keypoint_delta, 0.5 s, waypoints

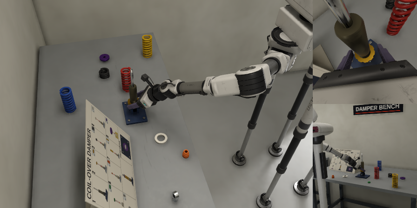R -103 1077 1023, -70 64 31, 40 -1 92, 72. Base. Camera 1937, 0 73 68, 100 0 0

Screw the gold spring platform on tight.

R502497569563500359427501363 B500500500
